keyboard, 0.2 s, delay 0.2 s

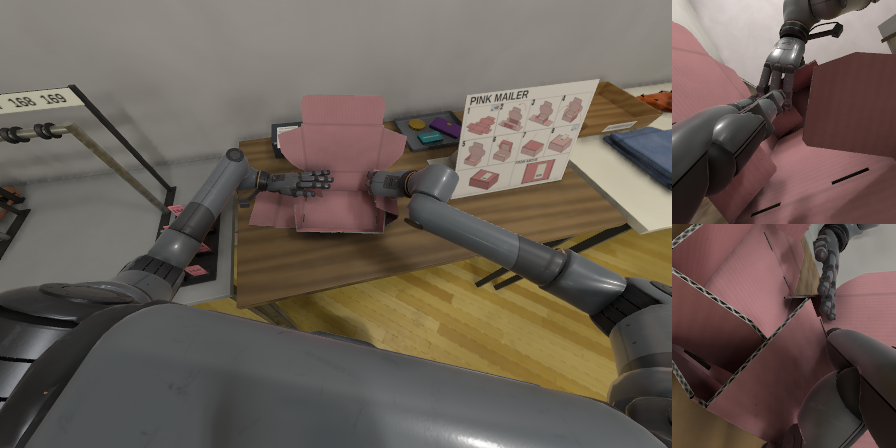R 145 525 445, 20 81 55, -95 2 30, 35, tips 13 11 123, 25 59 122, 6 66 122, -15 79 120. L -90 578 447, 58 81 -11, -81 56 -15, 28, tips 58 -103 74, 33 -143 97, 6 -153 101, -23 -150 89. Base. Head 12 58. Camera 1370, 0 85 53, 100 0 0

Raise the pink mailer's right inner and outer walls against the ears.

R> a1 r7 w1 k2 x16 L> x1
